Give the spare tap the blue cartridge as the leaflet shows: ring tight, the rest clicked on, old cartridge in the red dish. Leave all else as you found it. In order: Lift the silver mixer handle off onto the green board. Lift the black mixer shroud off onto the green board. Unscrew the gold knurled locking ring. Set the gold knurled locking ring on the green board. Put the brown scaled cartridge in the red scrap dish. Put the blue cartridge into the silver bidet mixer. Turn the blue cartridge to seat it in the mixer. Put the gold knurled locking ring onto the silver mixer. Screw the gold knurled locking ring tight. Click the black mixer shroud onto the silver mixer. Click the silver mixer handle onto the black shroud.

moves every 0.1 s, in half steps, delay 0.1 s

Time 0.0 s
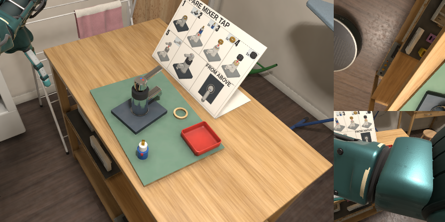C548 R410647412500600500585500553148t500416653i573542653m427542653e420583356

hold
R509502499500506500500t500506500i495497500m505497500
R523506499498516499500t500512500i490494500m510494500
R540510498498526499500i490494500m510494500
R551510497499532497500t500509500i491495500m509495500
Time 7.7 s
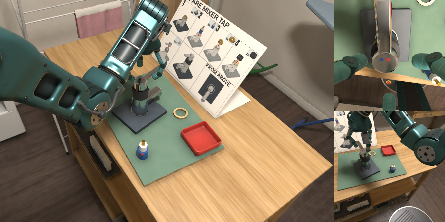C548 R495645419500600500525500403064t500460653i535520653m465520652e468610349

hold
hold
hold
hold
R497514503t500505500i496498500m503498500
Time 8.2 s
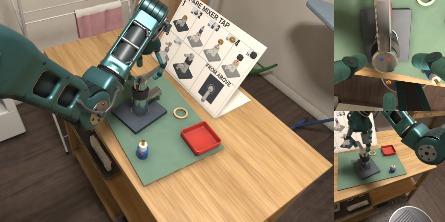C548 R495645419500600500525500403064t500460653i535520653m465520652e468609349

R492528504
R492542504t500505500i496497500m504498501
R495546503t500505500i496497500m504498501
R497542501t500505500i496497500m504498500
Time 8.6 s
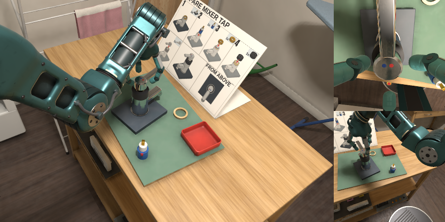C548 R494652420500600499525499403055t500465653i531518653m468518653e467610348

R500530500t500505500i496497500m505497500
R500514500t500505500i496497500m505497500
R500504500t500505500i496497500m505497500
Rt500501500i496497500m505497500
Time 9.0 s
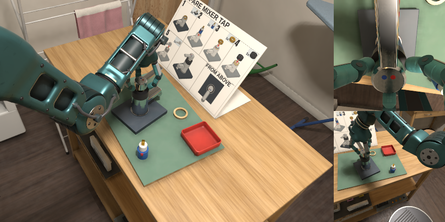C548 R494657420500600500525500403043t500471653i526515653m474515653e466610347

Ri496497500m505497500
Ri499500500m505497500
Rt500508498i493496497m507496497
Rt500520492i478487489m521488488
Rt500525489i472484484m527484483
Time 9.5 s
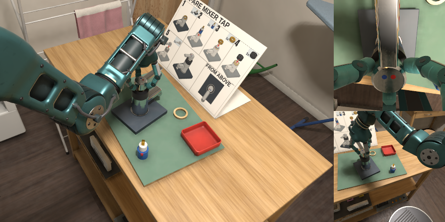C548 R494657420500600500525500403038t500472653i524514653m478513653e466611347

Rm526485484
hold
R500496500
R500484500
R496470501
R476460511500496500500
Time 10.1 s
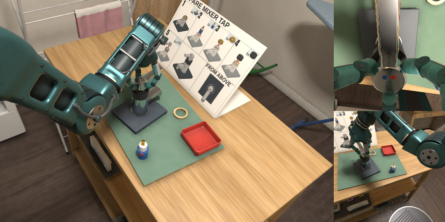C548 R494656420500600500525500403035t500473652i523513652m479512652e466611347

R450466524500492500500
R430490537500488500500t500524489i472483483m527484484
R420520540500488500500t500527487i469481480m530482481
R422544541500488500500t500529485i466479476m533481477
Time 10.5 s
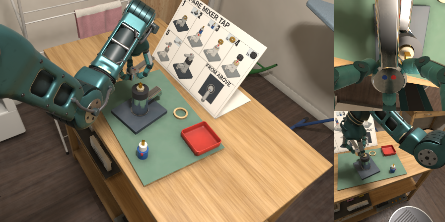C548 R485651424500600500530500405035t500473652i523513652m479512652e463610350

R428558536502486501500t500531483i464478474m534480475
R438570531502486501500i464478474
R449578524502488501500t500530484i464478475
R460586519502488501500
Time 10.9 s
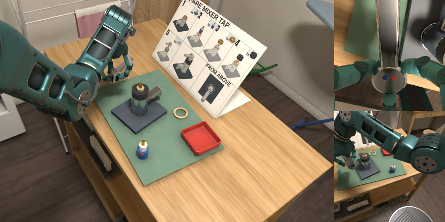C548 R470662432500600500539499408035t500474652i523513652m479512652e458609353

R470592516502488501500
R482590511502488501500
R490582505502490501500
R497560501502494501500
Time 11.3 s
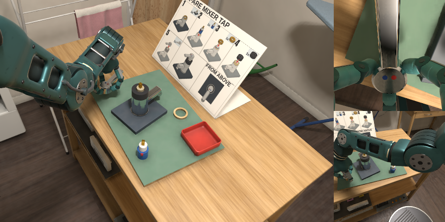C548 R463681436500600499547499412035t500474652i523513652m479512652e456606358

R500538500
R502516501
Ri464478474
hold
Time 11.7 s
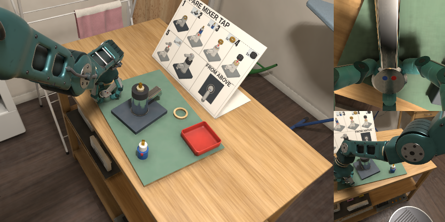C548 R463690436500600500549500413035t500474652i523513652m479512652e458602363

Ri464478474
Rt500523489i472482483m527484483
R501502498500502500500t500508497i490494496m510494496
R501502498500504500500t500499500i500500501m500500501
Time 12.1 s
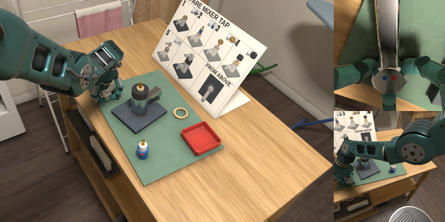C548 R463690436500600500549500413035t500474652i523513652m479512652e458602363

R500502500500502500500t500499500i501501500m499500500
R500504500500498500500t500499500i501501500m499501500
Rt500499499i501501499m498501499
R502498501t500495500i504503500m494503500
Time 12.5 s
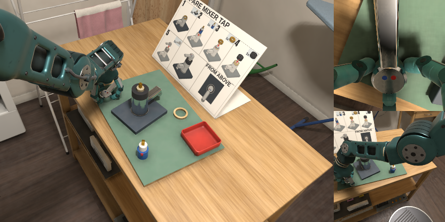C548 R463690436500600501549500413040t500471652i525514653m477513652e457602363

R500478500t500487500i511506500m487507500
R500452500t500483500i514508500m484509500
R503426497t500488500
R510410495m493504500
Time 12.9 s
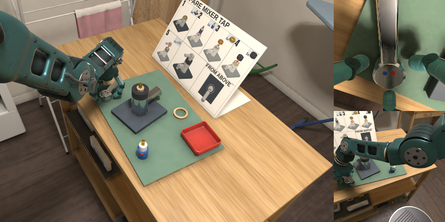C548 R463686436500600501549501413062t500459652i534519652m467519652e457605360

R523406488
R535408484
R550414476
R559422472
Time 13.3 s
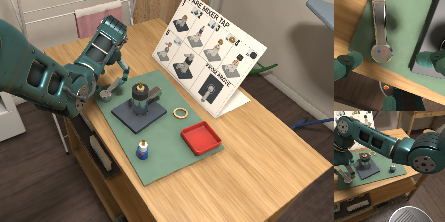C548 R467667434500600501549501413075t500454652i540523652m460523652e457609354

R569432467
R576442465
R581458463
R581476463
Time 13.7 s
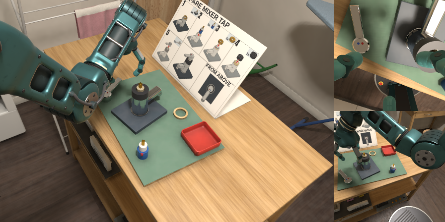C548 R480652427500600501549501413075t500454652i540523652m460523652e463609352

R564504470
R540526481
R517526493
R503510497498500499500
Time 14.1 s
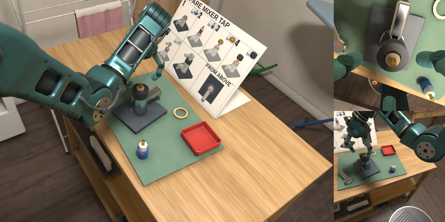C548 R494652421500600501549501413075t500454652i540523652m460523652e469608350

hold
hold
R500518500t500502500i498499500m502499500
R502536501t500505500i496498500m504498500
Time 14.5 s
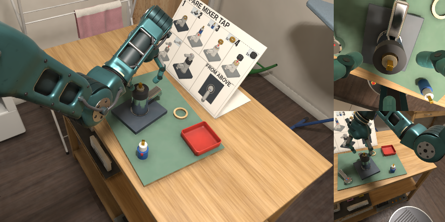C548 R494653420500600500549500413075t500454652i540523652m460523652e469608350

R500550500
R500552500t500505500i496498500m504498500
R500546500t500504500i496498500m504498500
R500532500t500504500i496498500m504498500
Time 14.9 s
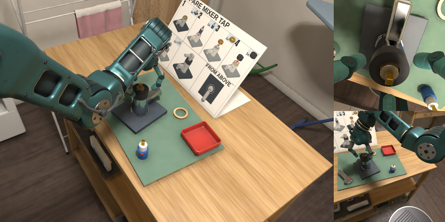C548 R494662420500600500549500413067t500459652i536521652m463521652e469609349

R500516500t500504500i496498500m504498500
Rt500504500i496498500m504498500
Rt500504500i496498500m504498500
Rt500504500i496498500m504498500
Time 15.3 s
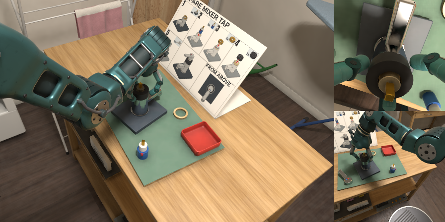C548 R494666420500600500549500413057t500464652i532519652m468519652e468609349

Rt500501500i496498500m504498500
Ri499500500m501500500
Rt500509497i489493496m511494496
Rt500519493i478487490m522487490
R500498500t500525490i470483484m530483484
R500482500500506500500i471483485m528484485
R500462500500512500500m528484486
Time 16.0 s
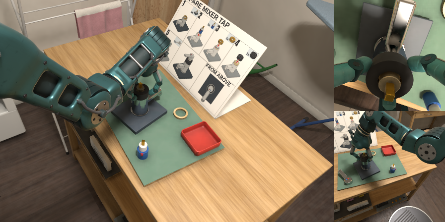C548 R494666420500600500549500413049t500467652i529517652m472516652e468609349

R500434500500520500500
R502420492500528500500
R522438465500534500500
R540474433500538500500
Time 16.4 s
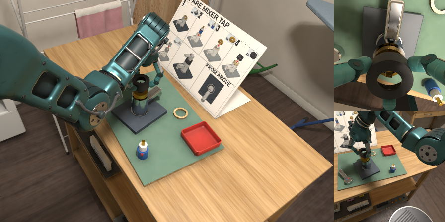C548 R494654420500600500537500407049t500467652i529517652m472516651e467609348

R549514417497540501500
R549544417497538501500
R544568426500538500500
R538582439501538498500
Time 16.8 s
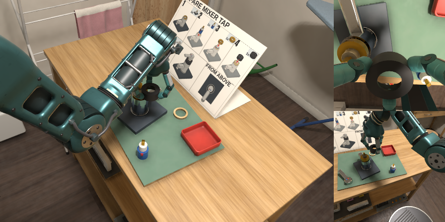C548 R504655405499600500510500400049t500467652i529517652m472516651e466614337

R530594451499538497500
R522598463498538499500
R514600475500536500500
R509594486501532498500
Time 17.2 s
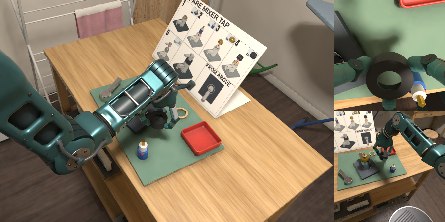C548 R510674394499600500482500402049t500467652i529517652m472516651e462618329

R502572494501520498500
R500546500
R499522502
Ri472482486
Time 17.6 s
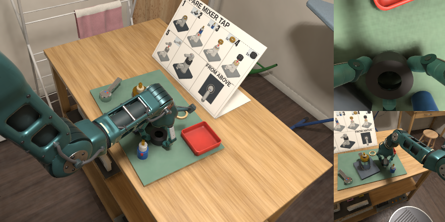C548 R511689392499600500467500406049t500467652i529517652m472516651e461618328

Ri472482486
Ri472482486
Ri472482486
Ri472482486
Rt500512497i485490495m514492495
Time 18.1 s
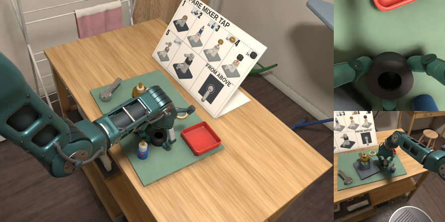C548 R511690392500600500467500406049t500467652i529517652m472516651e461618328

R500502500500496500500t500501500i499500500m501500500
Rt500499500i501500500m499500500
R500502500500500500500t500499500i501501500m499501500
R500490500t500498500i501501500m499501500
R500466500t500498500i502501500m498501500
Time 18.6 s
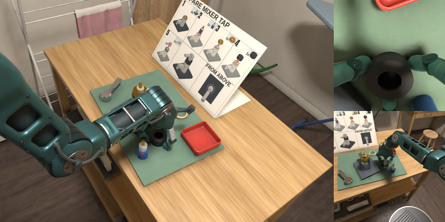C548 R511690392500600500468501405053t500465652i531518652m470517652e461618328

R498438508500496500500t500492500i506503500m493504500
R490414518500494500500t500493500
R482408532498492499500t500495500
R473412546497492501500
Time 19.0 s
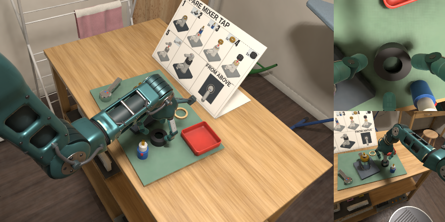C548 R510678394500600501470501405065t500459652i535520652m465520652e460618328

R467420559499494502500
R463428566499494502500
R459436571500492500500
R456440574500492500500
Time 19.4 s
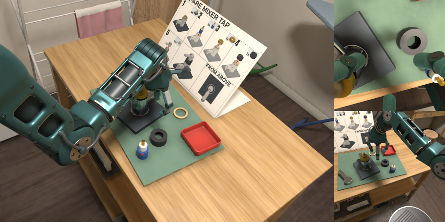C548 R504661405500600500475500403068t500458652i537521652m463521652e462616335

R458458568500494500500
R468482555500496500500
R481500534500496500500
R491502514
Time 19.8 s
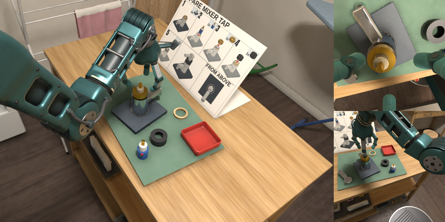C548 R495653419500600500479500402068t500458652i537521652m463521652e462612345

hold
R500500500
hold
hold
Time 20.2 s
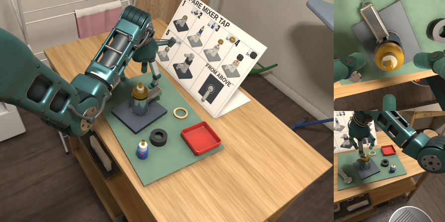C548 R494653421500600500480500402068t500458652i537521652m463521652e462612346

R500516500t500504500i496498500m504498500
R501534498
R501548498t500504500
R501552498t500504500i496498500m504498500
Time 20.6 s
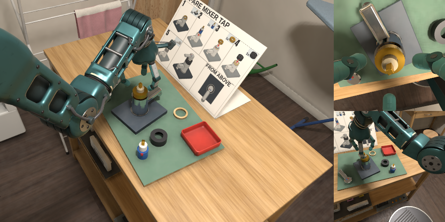C548 R494656421500600500480500402063t500460652i535520652m465520652e462612345

R500544500502500501500t500504500i496498500
R500532500t500504500m504498500
R500516500t500504500i496498500m503498500
R500506500t500504500i496498500m503498500
